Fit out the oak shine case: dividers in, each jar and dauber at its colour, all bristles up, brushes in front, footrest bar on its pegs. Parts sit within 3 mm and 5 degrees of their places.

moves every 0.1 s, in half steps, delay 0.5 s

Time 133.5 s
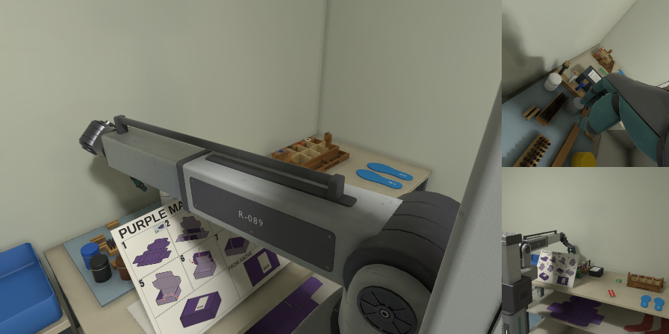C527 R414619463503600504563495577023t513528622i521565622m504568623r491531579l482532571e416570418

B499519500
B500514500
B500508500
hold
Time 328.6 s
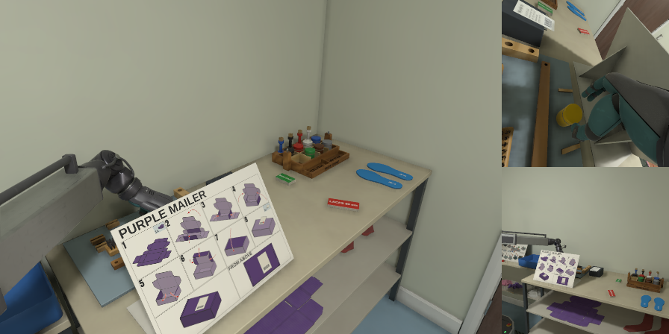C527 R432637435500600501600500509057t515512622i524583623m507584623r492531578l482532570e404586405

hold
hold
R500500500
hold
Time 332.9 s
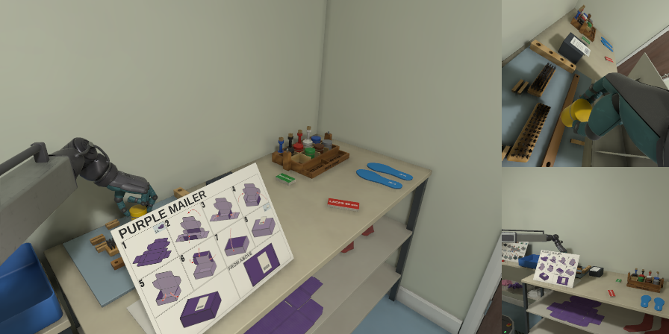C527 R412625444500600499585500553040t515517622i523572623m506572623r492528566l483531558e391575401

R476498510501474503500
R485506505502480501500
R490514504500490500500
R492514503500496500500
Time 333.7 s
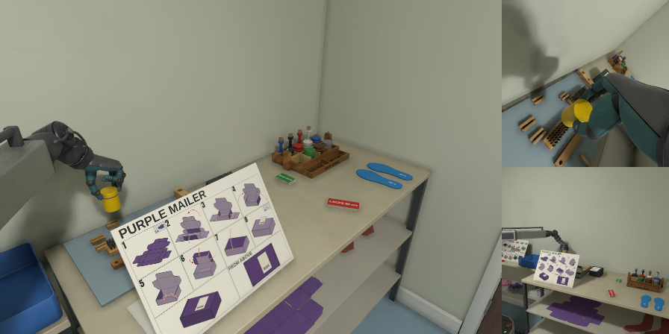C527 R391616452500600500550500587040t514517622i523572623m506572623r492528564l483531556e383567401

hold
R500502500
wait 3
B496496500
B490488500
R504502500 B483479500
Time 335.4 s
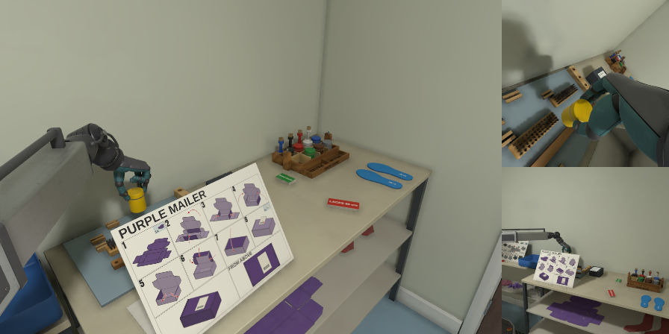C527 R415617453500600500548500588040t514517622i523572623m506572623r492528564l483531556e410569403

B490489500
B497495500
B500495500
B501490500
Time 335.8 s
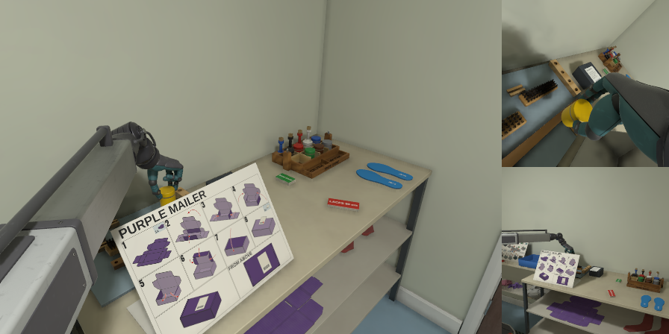C527 R435617454500600500548500587040t514517622i523572623m506572623r492528564l483531556e426569403

B501484500
B500478500
B500472500
B501466500
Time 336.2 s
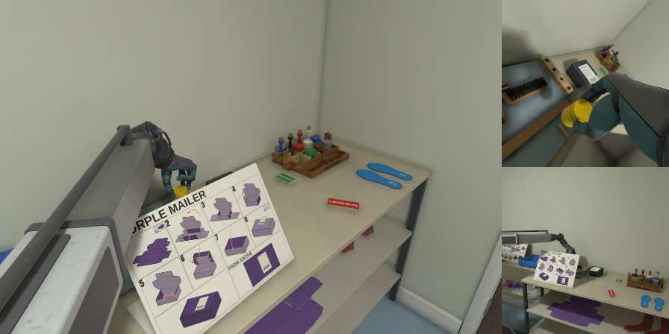C527 R441617454500600500548500588040t514517622i523572623m506572623r492528564l483531556e434569404

B501461500
B501456501
B501451501
B501447500
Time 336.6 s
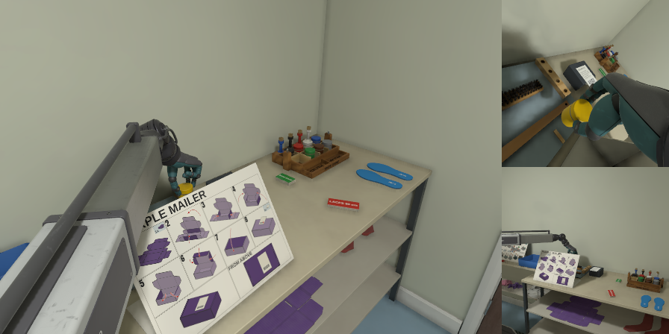C527 R446617459500600500548499588040t514517622i523572623m506572623r492528564l483531556e438569408

B500444500
B500441500
B501438500
B502435501
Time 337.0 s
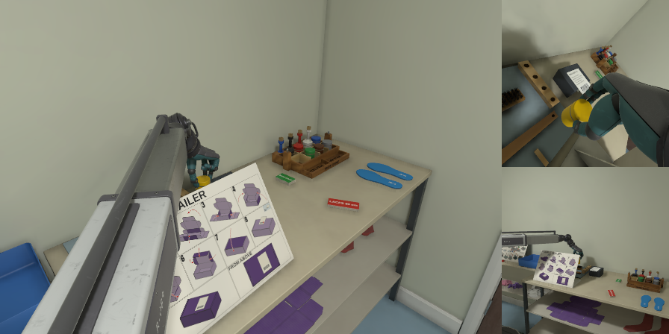C527 R458617471500600500548499588040t514517622i523572623m506572623r492528564l483531556e451569420

B501433501
B501433500
B501432500
B501432501
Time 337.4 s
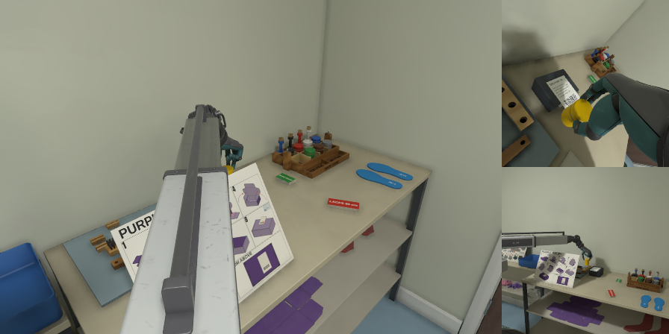C527 R476617488500600500548499588040t514517622i523572623m506572623r492528564l483531556e469569437

B501433501
B501434500
B501435500
B501438500
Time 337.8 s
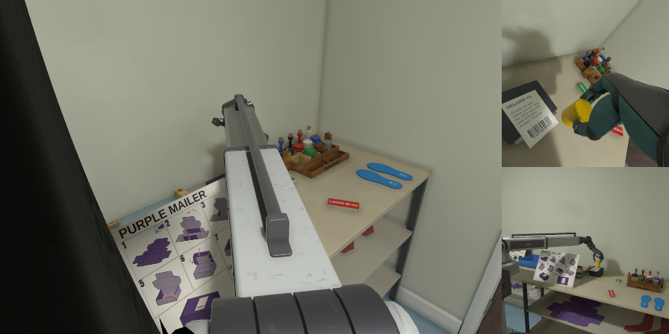C527 R498617508500600500548500588040t514517622i523572623m506572623r492528564l483531556e490569457

B501440501
B501443501
B501448500
B500452500
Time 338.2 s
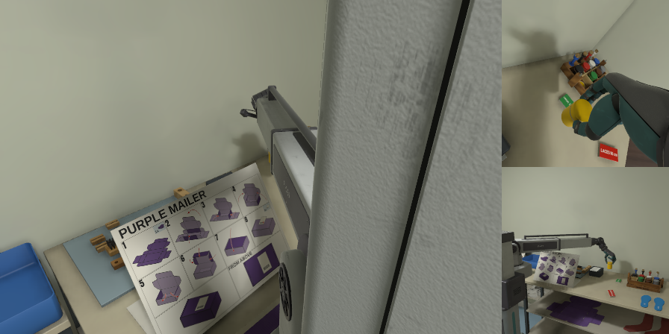C527 R522618531500600500548500588040t514517622i523572623m506572623r492528564l483531556e517568483

B500456500
B501460500
B501465500
B500471500
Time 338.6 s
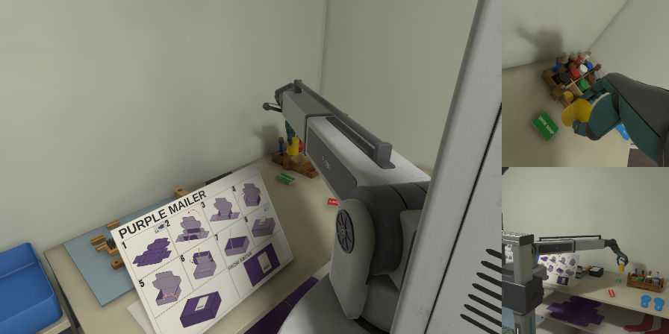C527 R538618548500600500548500588040t514517622i523572623m506572623r492528564l483531556e529566493

B500477500
B500484500
B500491499
B500497499
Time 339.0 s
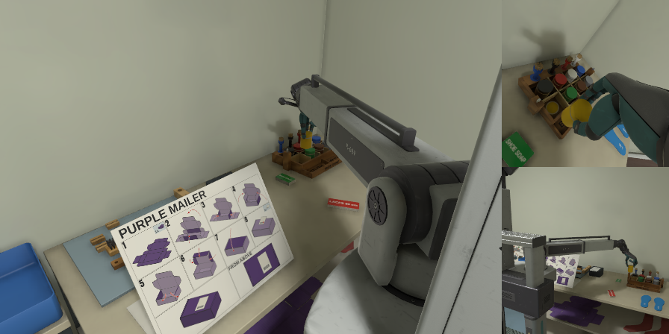C527 R553618561500600500548500588040t514517622i523572623m506572623r492528564l483531556e544566506

hold
hold
hold
hold
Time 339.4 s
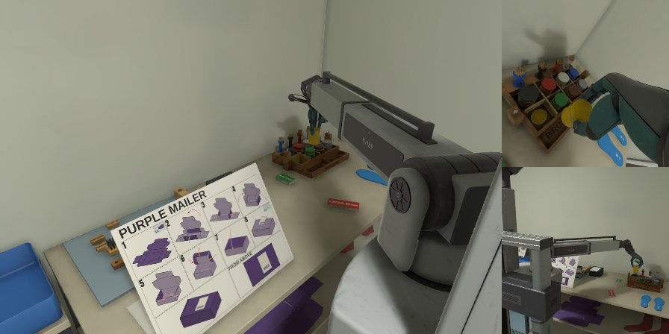C527 R562617568500600501548500588040t514517622i523572623m506572623r492528564l483531556e551567516

hold
hold
R490506502500496500500
R480510507500492500500
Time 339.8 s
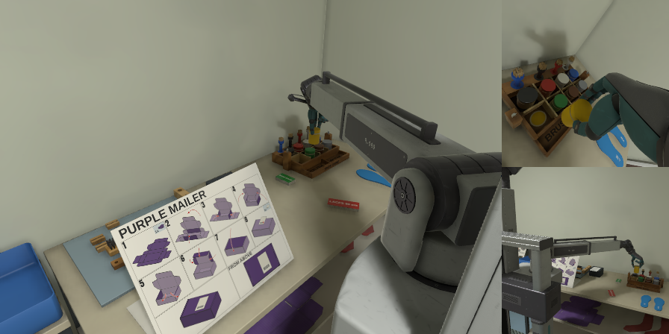C527 R561617569500600500548500588040t514517622i523572623m506572623r492528564l483531556e550567517

R472516510500486500500
R465522511500480500500
R462528512500474500500
R464532513500470500500
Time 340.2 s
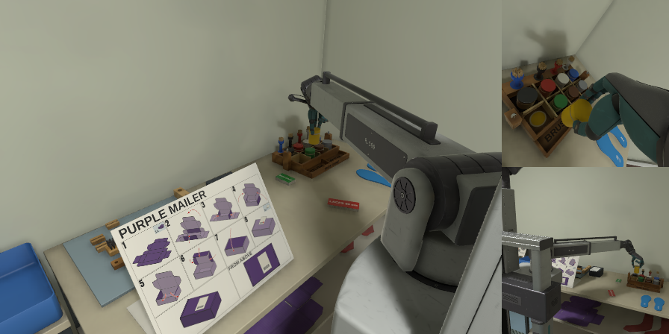C527 R561618569500600500547500588040t514517622i523572623m506572623r492528564l483531556e550568517

R469530511502474501500
R477528508502480501500
R485528505499488502500
R490526502
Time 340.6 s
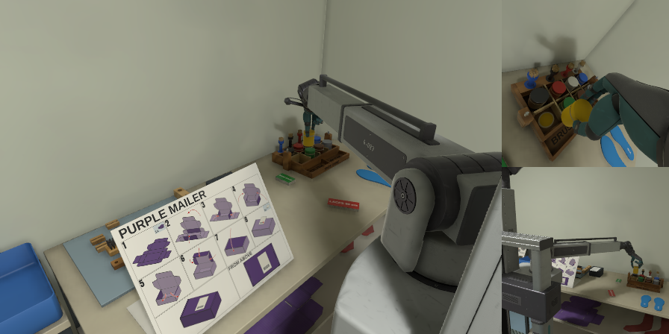C527 R555621571500600500536500593040t514517622i523572623m506572623r492528564l483531556e548570518

R493516501500500500500
hold
hold
hold
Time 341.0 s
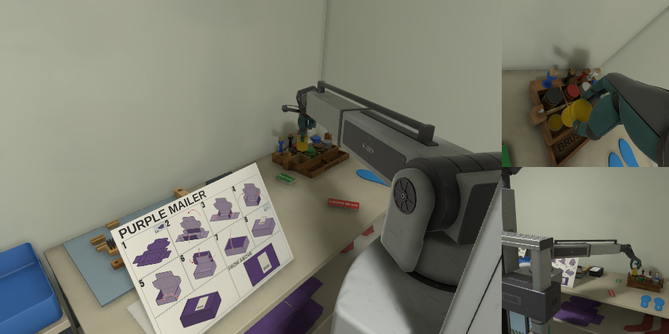C527 R549627574500600501519499598040t514517622i523572623m506572623r492528564l483531556e548576519

hold
hold
R496502500
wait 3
R496512498499500502500
R497522497
R497534497501500503500
R496546498
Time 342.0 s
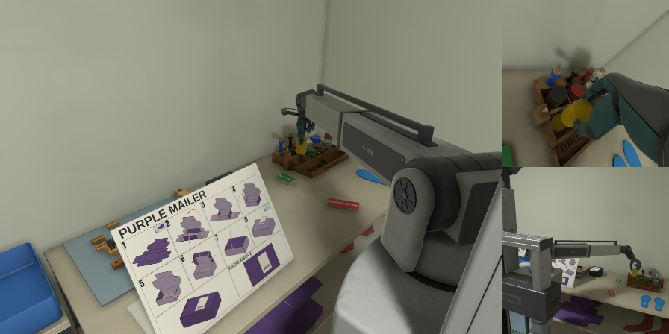C527 R549630574500600501518500598040t514517622i523572623m506572623r492528564l483531556e547578520

R497550501500500500500
R497552501
R498542499
R498532499t502516496i499491498
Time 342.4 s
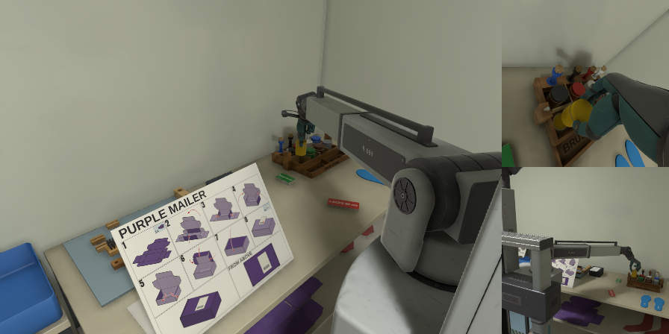C527 R548634573498600501518500598040t514517622i523572623m506572623r492528564l483531556e548582519

R496524498
R496516500
R497508501
Rt501515497
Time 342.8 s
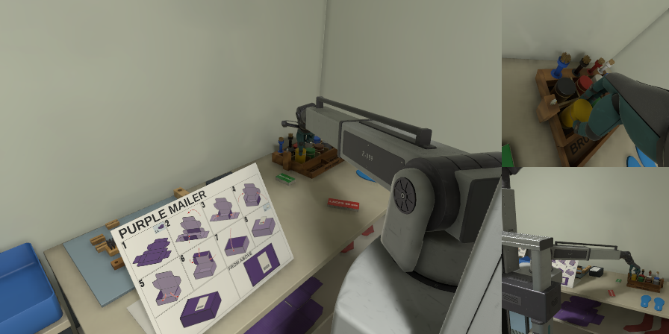C527 R548644573498600501518500598040t514517622i523572623m506572623r492528564l483531556e548589520

hold
hold
Rt500508499i499496500m500496499r500500499
Rt499500500i500501500m500501500r500499500
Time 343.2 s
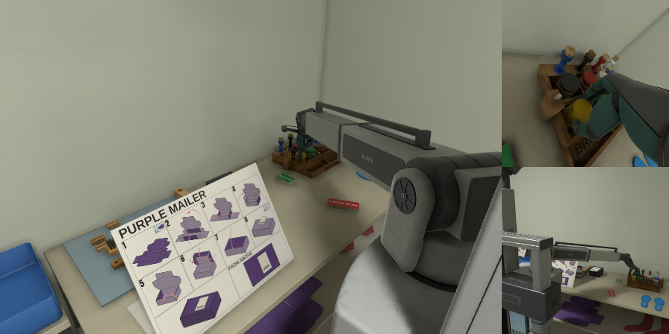C527 R548647573498600501518500598040t515517622i523572623m506572623r492528564l483531556e548594520

Rt500499500r499500500
Rm500501500r500501500
Rt500499500i500501500m500501500r500501500
Ri500501500m500502500r500500499
Rt500495500i500505500m500506500r500499500l500500501
Rt500494500i500508500m500511500r499501505l499500506
R496504500t500497500m500511500r499501506l500499507
Rt500501500m500509500l500501509
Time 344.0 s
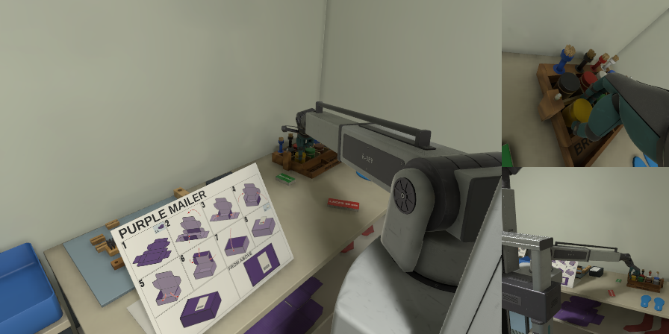C527 R549648573498600501518500598043t515515622i524573623m506573623r492528565l483531556e548594520

R496498498t500503500r499502506l500501505
R498486499t500503500m500502500r500502506
R500466500m500497500r500501503l500501502
R501448498m500495500r500501503l500501505
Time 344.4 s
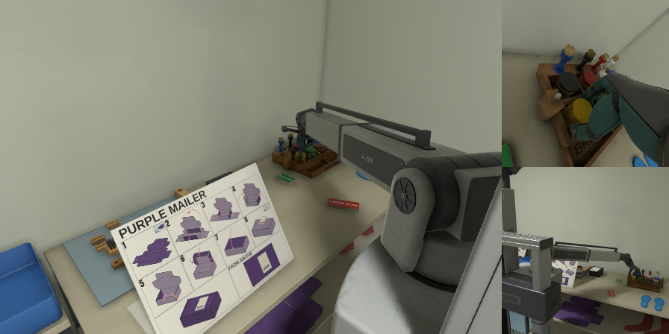C527 R549648573498600501518500598055t515510622i524580623m506581623r492529568l483530559e548594520

R507434494l500501505
R515418491l500501502
R526410485500504500500l500501502
R534410480500514500500
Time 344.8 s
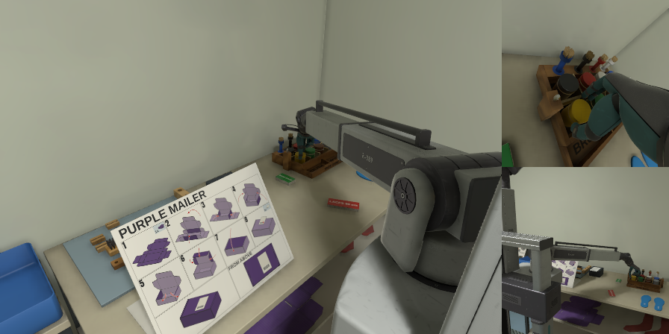C527 R549645573498600501518500598057t515512622i524582623m506587623r491531576l482531566e548593519

R541414476499520497500
R548416473499522497500
R555422471498522499500
R559428468498520499500
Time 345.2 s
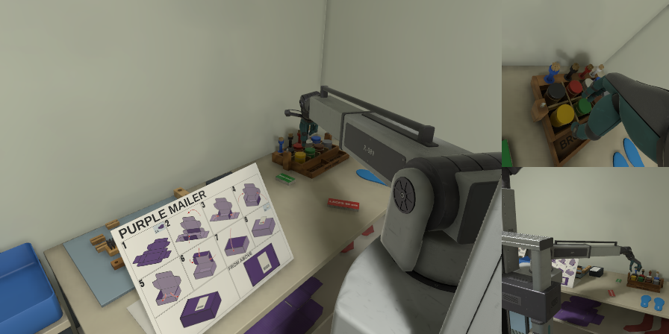C527 R553626571498600501519500598054t515513622i524582623m506582623r491532578l482532570e552575517

R560430465499520497500
R565430464501518498500
R564434466500516500500
R564438466498518499500
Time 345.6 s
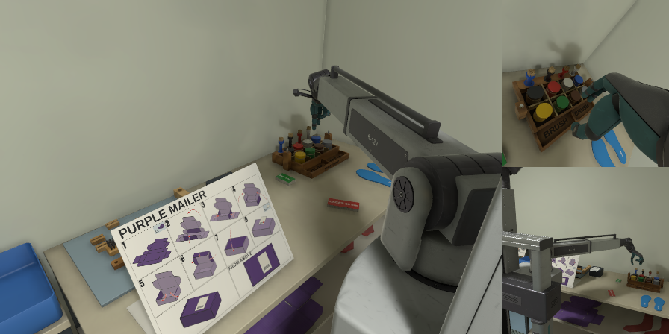C527 R564607565498600501535500594054t515513622i524582623m506582623r491532579l482532570e557558511

R557448467499520497500
R549462471499520497500
R534482480498516499500
R517502490498510499500
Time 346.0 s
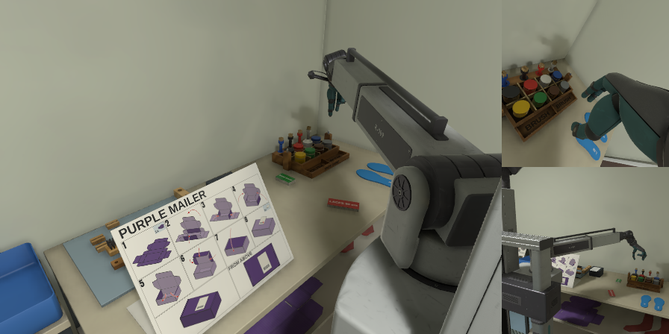C527 R577592558498600501546500589054t515513622i524582623m506582623r491532579l482532570e564548506

R506512496499506497500
hold
hold
hold
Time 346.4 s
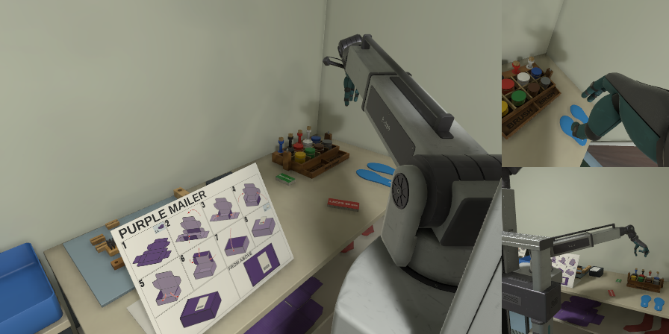C527 R590582551499600501558500581054t515513622i524582623m506582623r491532579l482532570e572537500

B500501500
B500505500
B500511500
B500518499
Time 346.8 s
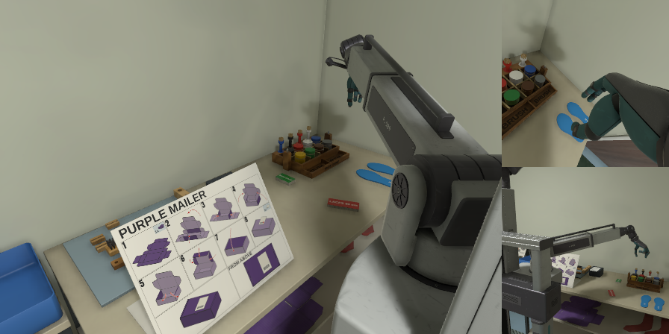C527 R592583550499600501561500579054t515513622i524582623m506582623r491532579l482532570e574537500

B500524499
B501530499
B501534500
B500537501
B499541501
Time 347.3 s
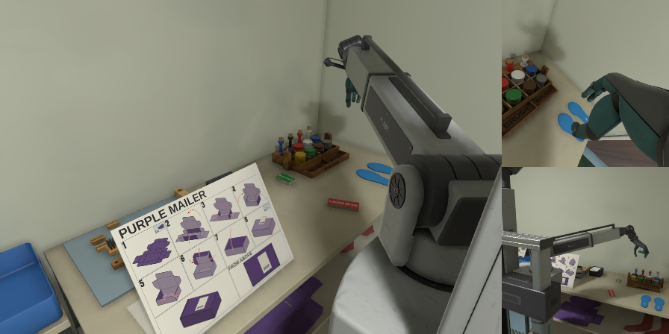C527 R590583550500600500561500579054t515513622i524582623m506582623r491532579l482532570e572537498

B500546501
B500551501
B500555501
B500559500
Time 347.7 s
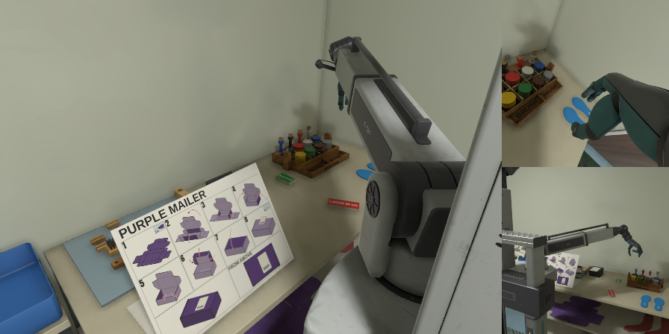C527 R581583540500600500562500579054t515513622i524582623m506582623r491532579l482532570e564537487

B501562500
B501565500
B500571502
B500572500
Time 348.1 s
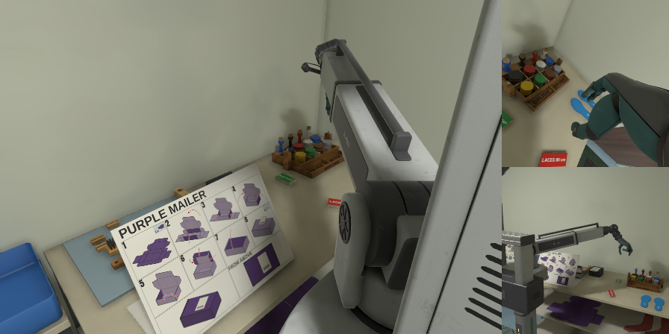C527 R566583526500600500561500579054t515513622i524582623m506582623r491532579l482532570e549537473

B501570499
B500570499
B500571500
B500571500
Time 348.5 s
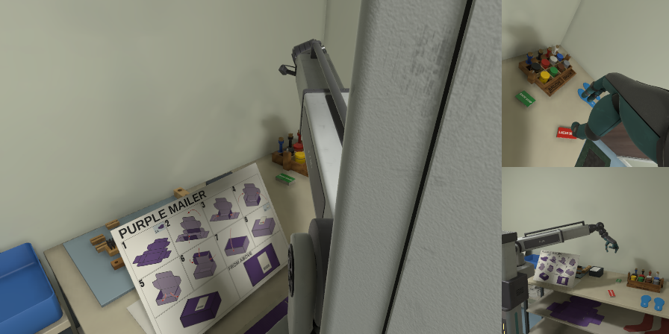C527 R545580505500600501561499579054t515513622i524582623m506582623r491532579l482532570e530537456

B500571500
B500570500
B501569500
B501567499
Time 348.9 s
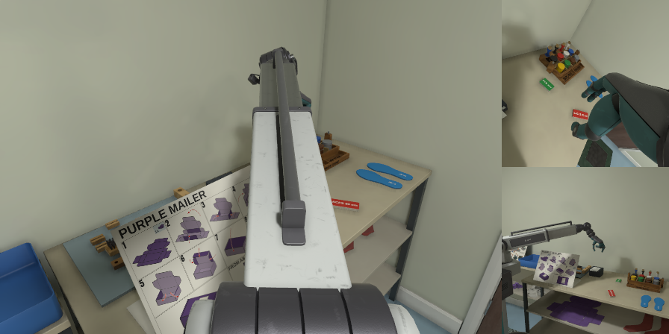C527 R522583486500600500561500579054t515513622i524582623m506582623r491532579l482532570e507539438

B500565499
B500563500
B500560500
B500555500
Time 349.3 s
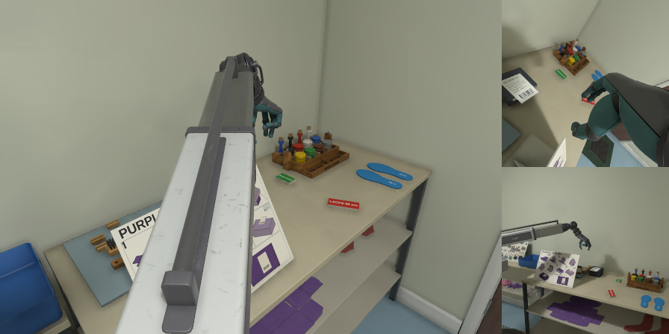C527 R496583462500600501561500579054t515513622i524582623m506582623r491532579l482532570e478539411

B500551500
B501548500
B501543500
B500538500
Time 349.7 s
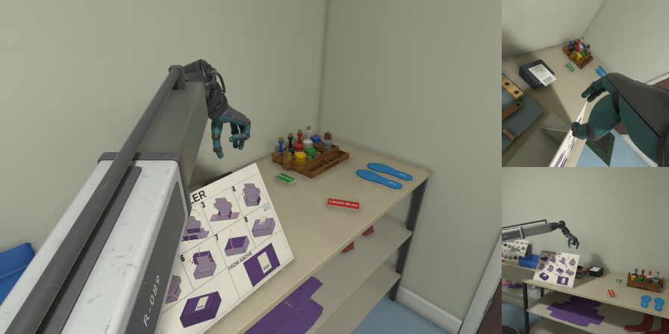C527 R475583442500600501562500579054t515513622i524582623m506582623r491532579l482532570e458539392

B500533500
B500528500
B500522500
B500517500
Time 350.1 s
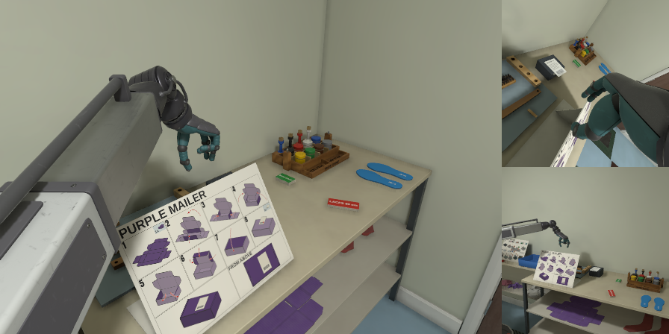C527 R460583429500600501562500579054t515513622i524582623m506582623r491532579l482532570e445539380

B500511500
B500505500
B504501500
B513501500
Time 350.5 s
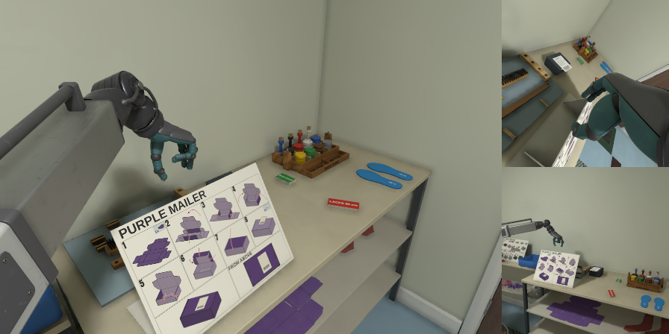C527 R449583418500600501562500579054t515513622i524582623m506582623r491532579l482532570e434539370

B524502500
B534503500
R495504502500500500500 B543503500
B551503500
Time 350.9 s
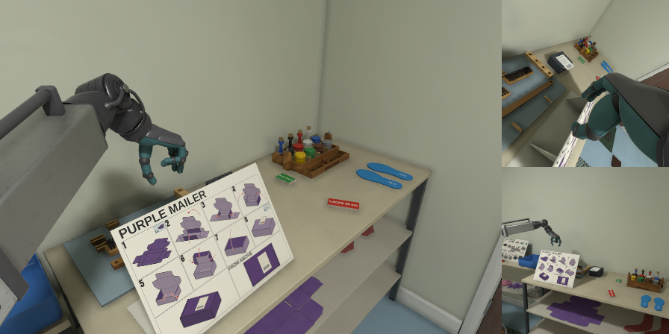C527 R445583415500600501562500579054t515513622i524582623m506582623r491532579l482532570e430539367

B556504500
B558505500
B559505500
B558504500
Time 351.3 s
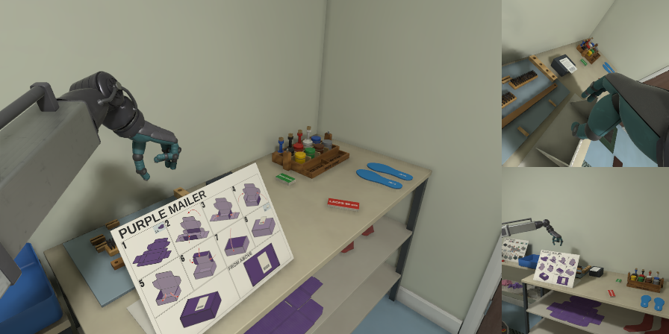C527 R438583422499600501562500579054t515513622i524582623m506582623r491532579l482532570e423539374

B554504500
B548503501
B540503501
B530502500
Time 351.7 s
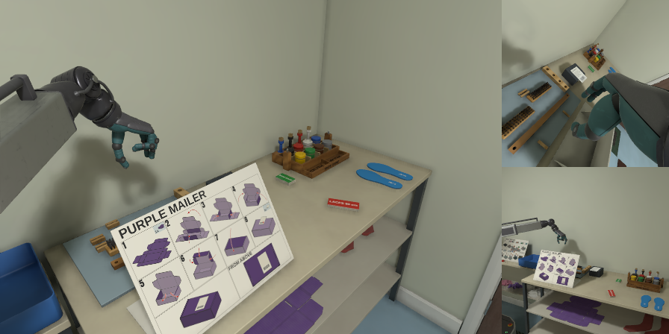C527 R420583439499600501562500579054t515513622i524582623m506582623r491532579l482532570e405539390

B519502500
B509501500
hold
hold
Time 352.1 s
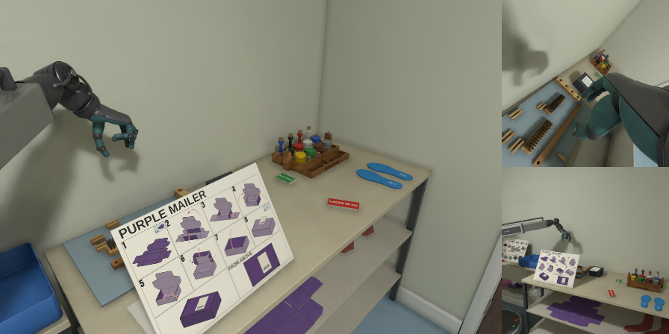C527 R402583455499600501561500579054t515513622i524582623m506582623r491532579l482532570e388539406

hold
hold
R502514505t500498500i500502500m500501500
R507528509500502500500t500495500i500505500m500505500
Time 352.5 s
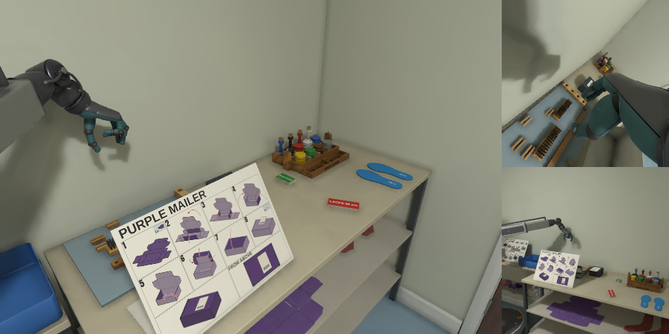C527 R395583461500600500561500579054t515513622i524582623m506582623r491532579l482532570e381539412

R514544514500504500500t500492500i500508500m500508500
R520560519500506500500t500490500i500510499m500510500
R528576527500506500500t500489500i500510498m500511500
R533590531500506500500t500489500i500510498m500511500
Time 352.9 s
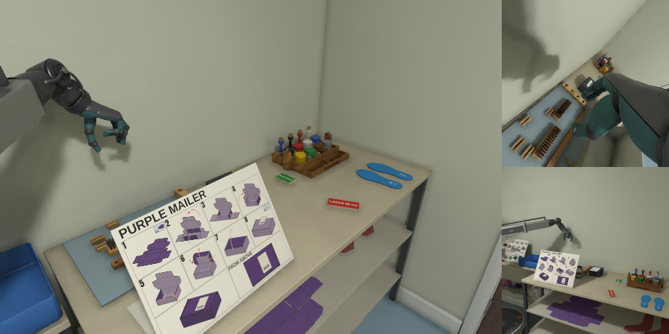C527 R396583461499600501561500579054t515513622i524582623m506582623r491532579l482532570e381539412

R534596534501508498500t500489500i500510497m500511500
R534596534501508498500t500492500m500508500
R534596534500508500500
R534596532500506500500
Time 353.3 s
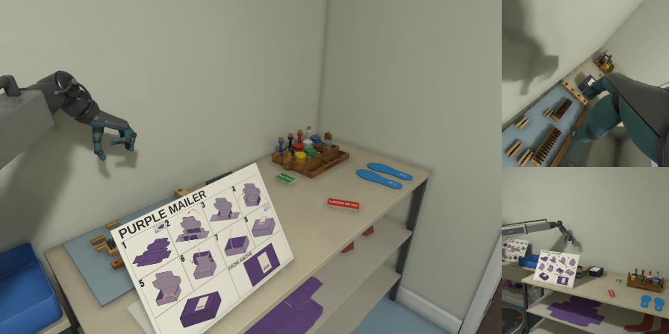C527 R399592464499600501564500577070t515505622i524590623m506590623r491532579l482532570e383546416

R531596530501506498500
R528594527501506498500
R523584523500506500500
R517568516500506500500
